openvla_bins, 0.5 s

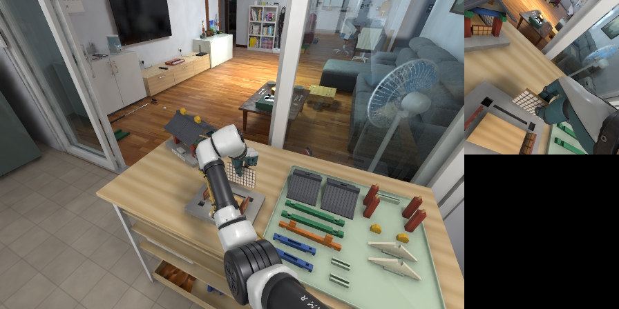R 33 62 767, 4 81 58, 44 -54 72, 1, tips 15 38 124, 24 54 125, 6 53 125, -10 42 56, -22 42 51. Base. Camera 630, 1 -80 -60

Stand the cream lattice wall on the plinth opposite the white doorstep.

106 148 134 128 128 128 0 128 128 128 128 128 128 128 128 128 128 128 128 128 128 128 128 128 128
